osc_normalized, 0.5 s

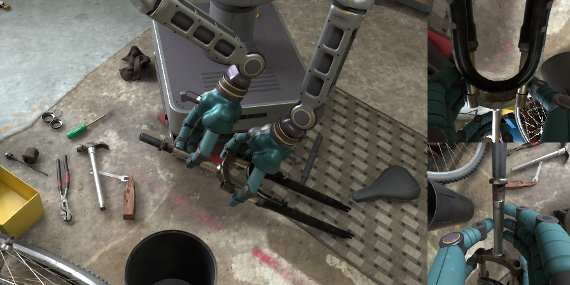R 512 -234 296, 19 -45 -87, -96 11 -27, 19, tips 0 -25 231, 37 22 234, 0 22 234, -37 22 234. L 557 -99 214, -9 -46 -89, 97 -24 2, 127, tips 0 82 232, 37 -72 235, 0 -74 235, -37 -80 235. Camera 1372 -420 1402, -62 18 -76, 20 98 7

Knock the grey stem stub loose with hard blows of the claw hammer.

[0.000, 0.000, 0.000, 0.000, 0.000, 0.000, 0.96, 0.000, 0.000, 0.000, 0.000, 0.000, 0.000, 0.000, 0.000, 0.000, 0.000, 0.000, 0.000, 0.000, 0.000, 0.000, 0.000, 0.000, 0.000, -0.67, 0.000, 0.068, 0.002, 0.000, -0.086, 0.000, 0.000, -0.082, 0.000, 0.000, -0.070, 0.003]
